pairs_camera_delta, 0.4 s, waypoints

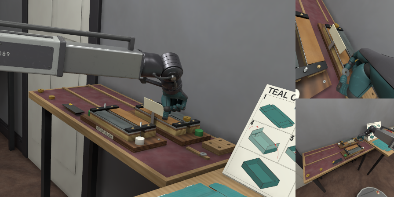R 68 69 1340, -8 96 28, 29 -24 92, 1, tips 18 32 104, 19 63 105, 7 33 72, -8 29 66, -17 31 58. Base. Camera 527, 9 -96 -28

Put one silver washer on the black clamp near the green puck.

position x=-135 y=-32 z=+89 rotation rx=+2.2 ry=-24.7 rz=-6.7 grip=-1 thumb thumb_x=+0 thumb_y=+4 thumb_z=-1 index index_x=+1 index_y=-4 index_z=-2 middle middle_x=+0 middle_y=+0 middle_z=+1 ring ring_x=+0 ring_y=+0 ring_z=-1 little little_x=+1 little_y=+0 little_z=+1 | base forward=+0 left=+0 turn_left=+0.0
